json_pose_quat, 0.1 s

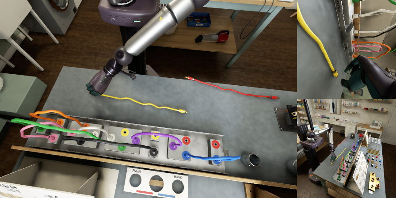R 466 -88 915, -7 -74 -67, 100 -10 0, 11, tips 15 28 125, 15 65 126, 6 44 74, -10 41 66, -21 39 60. Base. Camera 751 219 1506, -41 -5 -91, -13 99 1
{"arm": {"position": [0.466, -0.088, 0.915], "rotation": [0.274, 0.676, 0.613, -0.303], "gripper": 0.011, "thumb": [0.015, 0.028, 0.125], "index": [0.015, 0.065, 0.126], "middle": [0.006, 0.044, 0.074], "ring": [-0.010, 0.041, 0.066], "little": [-0.021, 0.039, 0.060]}, "base": [0.000, 0.000, 0.000]}

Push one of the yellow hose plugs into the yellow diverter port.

{"arm": {"position": [0.466, -0.090, 0.909], "rotation": [0.285, 0.674, 0.612, -0.301], "middle": [0.006, 0.043, 0.074]}}
